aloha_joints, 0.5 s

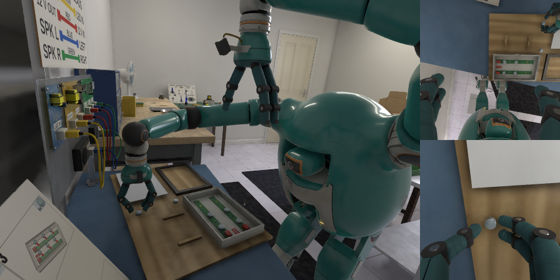R joints 95 52 -63 73 82 -90 -141, 614 -213 38, -1 0 -100, -100 -3 1, 24, tips 0 -21 146, 12 20 147, -12 20 146. L joints 145 51 -75 88 -57 106 -15, 437 44 381, 0 0 -100, 0 -100 0, 126, tips 0 75 145, 12 -74 147, -12 -74 147. Torso joints 388. Base. Camera 732 414 445, -48 -83 -28, -87 48 7
[2.533, 0.891, -1.301, 1.544, -1.000, 1.847, -0.257, 1.00, 0.000, 0.075, 0.145, 0.012, -0.074, 0.147, -0.012, -0.074, 0.147, 1.656, 0.914, -1.092, 1.269, 1.426, -1.566, -2.465, 0.19, 0.000, -0.021, 0.146, 0.012, 0.020, 0.147, -0.012, 0.020, 0.146, 0.388, 0.000, 0.000, 0.000]

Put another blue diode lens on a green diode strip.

[2.530, 0.891, -1.302, 1.545, -1.001, 1.845, -0.257, 1.00, 0.000, 0.075, 0.145, 0.012, -0.074, 0.147, -0.012, -0.074, 0.147, 1.654, 0.904, -1.130, 1.251, 1.429, -1.532, -2.470, 0.19, 0.000, -0.022, 0.146, 0.012, 0.020, 0.147, -0.012, 0.020, 0.146, 0.389, 0.000, 0.000, 0.000]
